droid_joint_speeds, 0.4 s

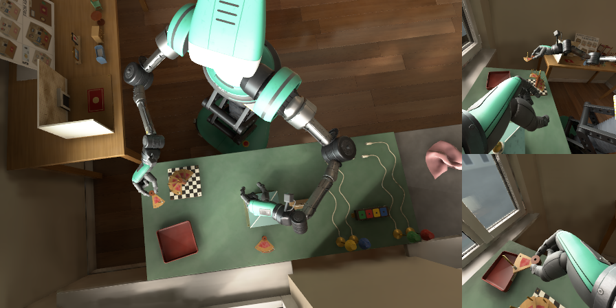R joints 63 26 -60 101 18 -65 112, 624 28 955, 36 66 -66, 87 -49 0, 8, tips 16 28 124, 16 59 125, 7 44 63, -10 42 56, -22 41 51. L joints -11 71 36 104 131 -90 -6, 360 333 1037, -43 -61 -67, -82 58 0, 28, tips 15 -17 124, 15 -77 125, 6 -44 74, -10 -40 66, -21 -39 59. Torso joints 223. Base. Camera 447 308 2022, -14 -12 -98, -62 78 0

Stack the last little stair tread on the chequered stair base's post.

[-0.11, -0.32, -0.23, 0.46, -0.55, -1.07, 0.61, 1.00, 0.000, 0.000, 0.000, 0.000, 0.000, 0.000, 0.000, 0.000, 0.000, 0.000, 0.000, 0.000, 0.000, 0.000, 0.000, 0.00, 0.00, -0.01, 0.00, 0.00, 0.01, 0.00, 0.71, 0.000, 0.000, 0.000, 0.000, 0.000, 0.000, 0.000, 0.000, 0.000, 0.000, 0.000, 0.000, 0.000, 0.000, 0.000, 0.002, 0.000, 0.000, 0.000]
